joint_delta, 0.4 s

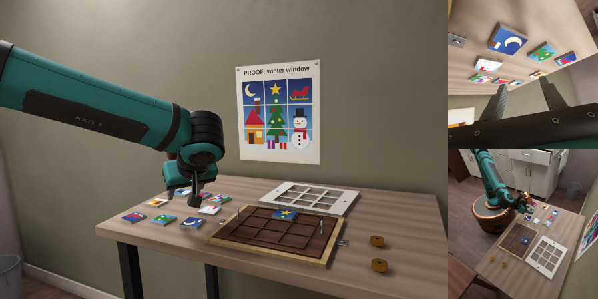R joints 38 13 101 51 70 -104, 728 -309 78, 51 53 -68, -72 69 0, 56. Camera 93 -699 326, 90 39 -20, 39 -92 -6

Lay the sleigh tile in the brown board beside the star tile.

R459495515486606402500
